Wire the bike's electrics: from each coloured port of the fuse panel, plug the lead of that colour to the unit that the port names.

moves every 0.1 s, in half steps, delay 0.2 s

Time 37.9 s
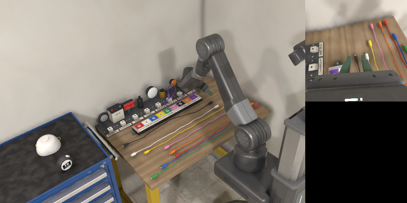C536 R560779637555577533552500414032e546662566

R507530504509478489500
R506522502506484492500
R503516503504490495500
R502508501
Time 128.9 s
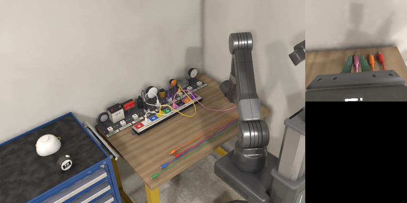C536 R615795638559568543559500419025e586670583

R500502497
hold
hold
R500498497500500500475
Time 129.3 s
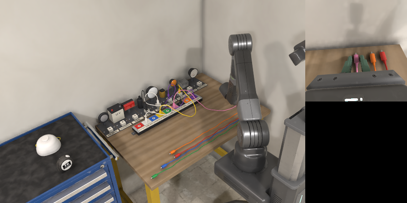C536 R615797638559568543559500419025e586671584

hold
hold
hold
hold
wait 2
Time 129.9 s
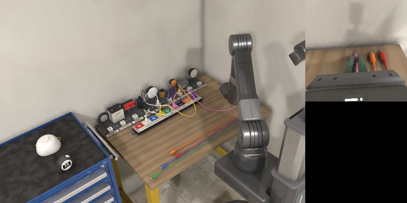C536 R615797638559568543559500419014e586671584

hold
hold
hold
R498498496
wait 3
R495482496499502502500
R492464494498504506500
R490444490493510512500
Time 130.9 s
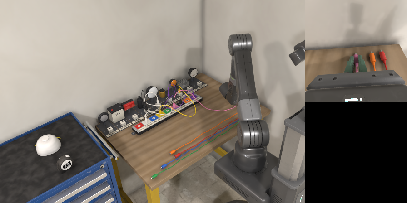C536 R615797638559569543559499419014e585670583

R489430488489516517500
R482420490486518520500
R478418489487520523500
R469418493487520525500
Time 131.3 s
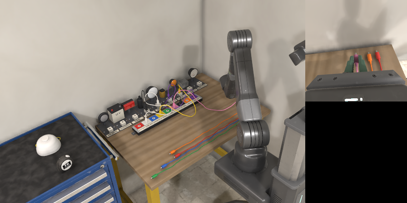C536 R612784636555577533552500414014e580657571

R460418501486522527500
R447424511486522530500
R437434521489520530500
R431448531489520530500
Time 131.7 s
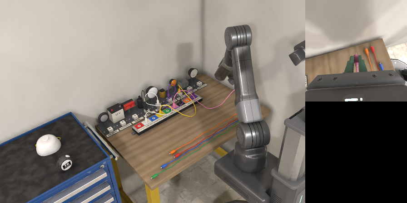C536 R605766636542589517538501407014e576649560

R426460537489522530500
R423474543492522529500
R422484548495520532500
R424488549496520533500
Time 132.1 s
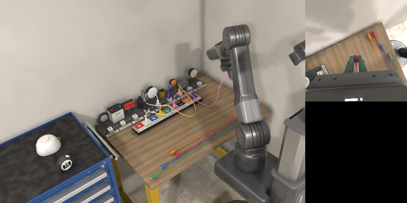C536 R589755644522597505522500403014e573651563

R424490549497522532500
R424492549497522532500
R423492550499520530500
R424494549500520531500
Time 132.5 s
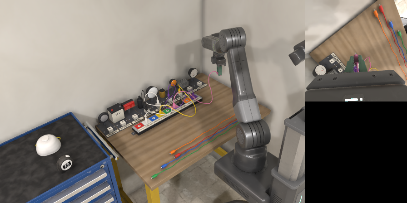C536 R571753655498600500506500400014e571658571

R424500549502522533500
R427510549505522532500
R426524546506522531500
R433540541506522531500
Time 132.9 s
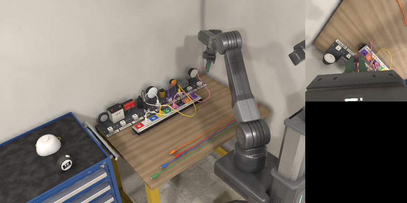C536 R554753667475597502491500400014e570666579

R440554536507522532500
R450566529509522530500
R461576522510522529500
R473576514511520527500
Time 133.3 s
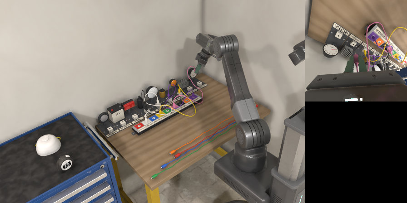C536 R539763676454588512475500403014e568673585

R484568507511518524500
R490552502508514519500
R493536499505510512500
R496522499
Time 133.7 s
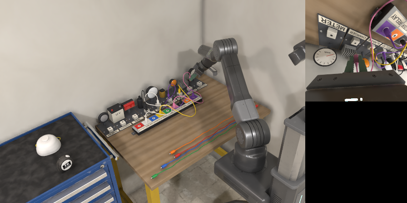C536 R533779680440576525461500408014e570679589

R498512499
R500504497500500500500
hold
hold
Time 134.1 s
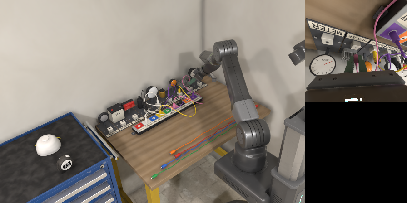C536 R532783680438573528458500409014e570681590

hold
R498508499
R498518499
R498518499
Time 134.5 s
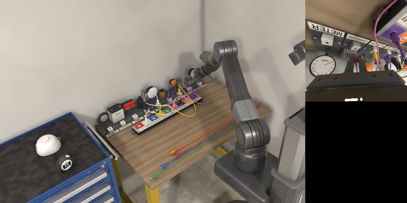C536 R532784680438573528458500409014e570681590

R500514497
R500516497
R500520497
R500522497
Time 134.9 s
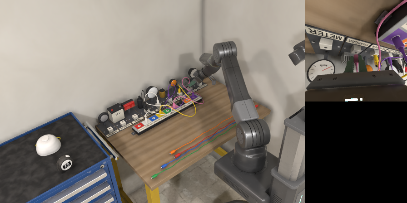C536 R532789680438573528458500409014e570684592

R500526497
R500526497
R500522497
R500514497
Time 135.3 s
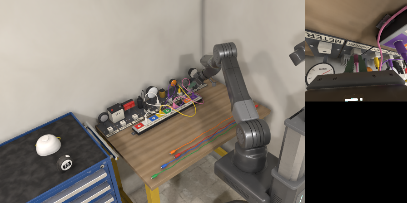C536 R532790680437572529458500409014e570686593

R500504497
R500502497
hold
hold
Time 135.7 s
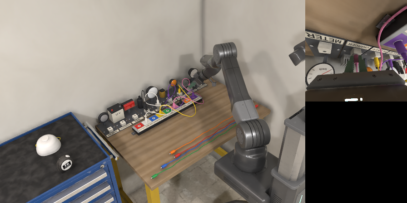C536 R532790680437573528458500409014e570685593

R500498497500500500500
hold
hold
hold
R500498497500500500510
R500498497500500500509
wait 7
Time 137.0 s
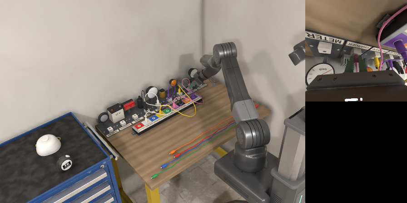C536 R532790680437573528458500409014e570685593

hold
R503492497501500498510
R507482495
R515466491500500497500
R523446488497496495500
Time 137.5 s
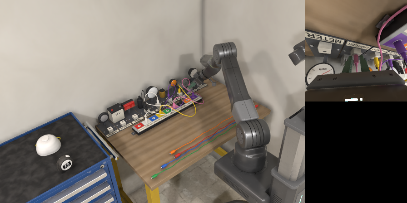C536 R533789680438573528458500409023e570684592

R527430486495492491500
R532422483493488484500
R536418478492484478500
R541420474492480472500
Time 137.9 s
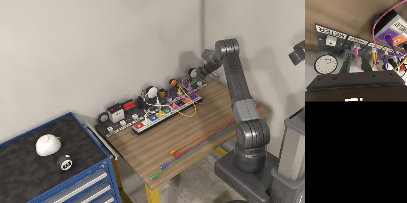C536 R538777678441577524462500407033e572675586

R548428470491478470500
R553436463493478471500
R561444457494478469500
R566456451495478468500
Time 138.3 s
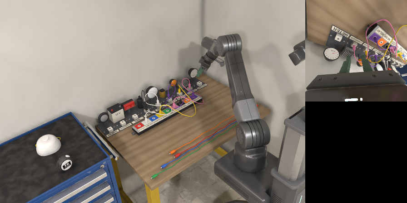C536 R548761672456589511477500403033e573667580

R570470446495478468500
R572482443497478469500
R571490442497478469500
R572498440500478469500
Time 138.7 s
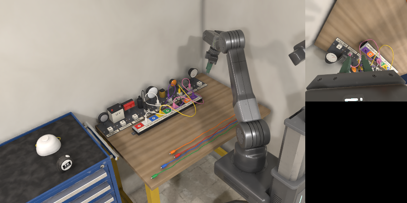C536 R563752661477597502493500400033e574659573

R572502440501478467500
R572504440503478468500
R571504439503478468500
R572504440505478468500
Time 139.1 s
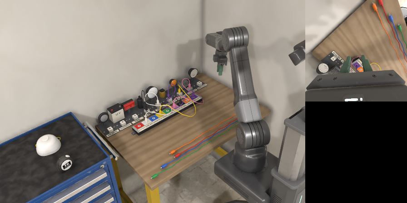C536 R580752649500600500510500400033e575651564

R572504440507478469500
R574510441507478469500
R573518446508480468500
R570530452510480469500
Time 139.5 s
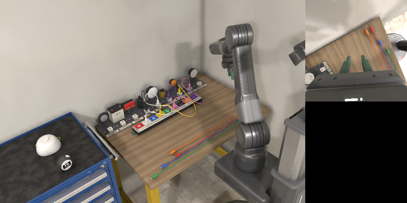C536 R596753636523597507526500404033e578645554

R568542460511480470500
R562554471513480472500
R552562481513480475500
R536562491513480477500
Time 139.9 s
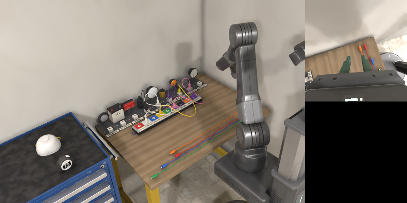C536 R612761627542589519541500409033e581644553

R527562499512482479500
R523562503512484479500
R518560507514484480500
R511552509513484485500
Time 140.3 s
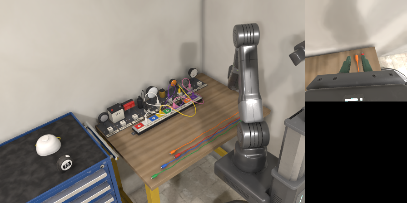C536 R620776625553578533553499415033e588652565

R506538508512488489500
R505524504508492494500
R503512503
R502504501
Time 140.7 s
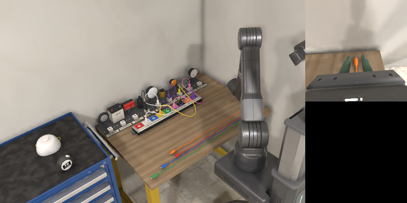C536 R622787627558569544561500421033e594660574

hold
hold
hold
R497516497500504500493
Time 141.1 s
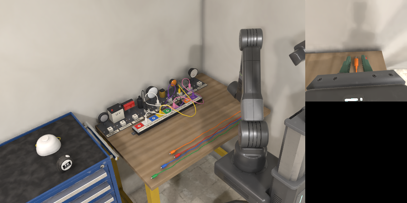C536 R623788627557568545562500421033e595661575

R494534498500508500500
R496536499500506500500
R497530500
R498518499
R500508497
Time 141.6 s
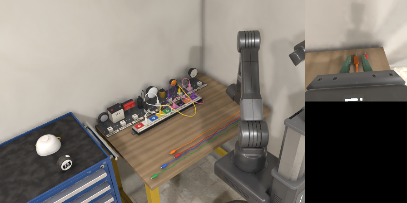C536 R622795627559568543559500419026e594667581

hold
R500500497
R500500497500500500475
hold
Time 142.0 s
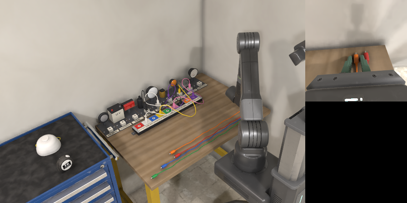C536 R622797627559568543559500419026e594668582

R498498499
hold
hold
hold
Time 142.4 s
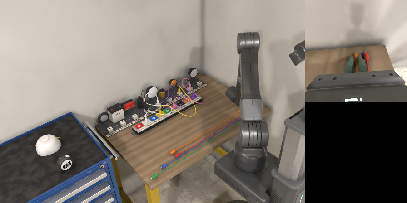C536 R622797627559568543559500419014e594668582

R500498497
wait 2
R497484495499502502500
R492466494496506505500
R489446491492512509500
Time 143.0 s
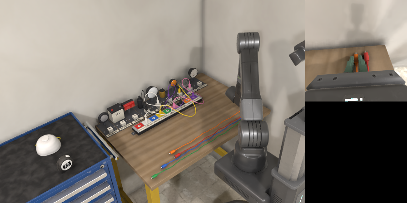C536 R622796627559569542558500419014e593667581

R489434488490516515500
R485428487489518520500
R482426488489520520500
R475426490488520521500
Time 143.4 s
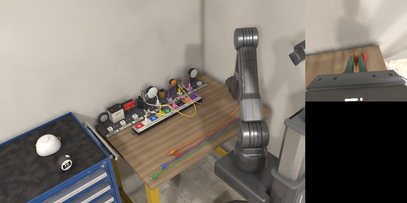C536 R619782625555578531549500413014e586655569

R466428491489520522500
R455430495488522524500
R444434499488522527500
R431444503490522528500
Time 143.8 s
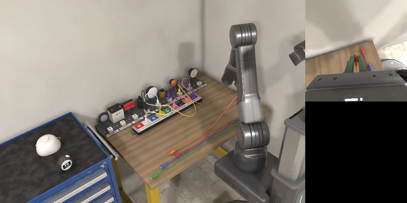C536 R612766624544588517535501406014e580645555

R422454506490524528500
R417464510493524528500
R415476513494524529500
R415486516494524529500
